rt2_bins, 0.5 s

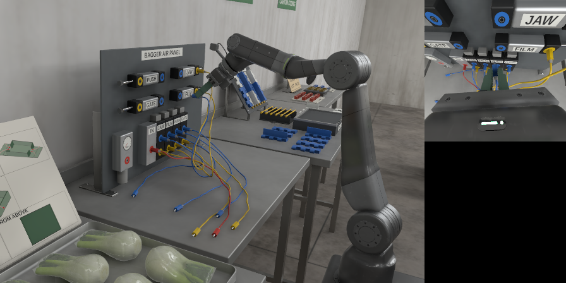R 697 -156 276, 69 12 -71, 16 -99 0, 11. Base. Camera 52 1123 538, 40 -87 -29, -90 -43 6

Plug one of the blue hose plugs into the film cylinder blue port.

0 153 124 121 127 127 99 255 128 128 128
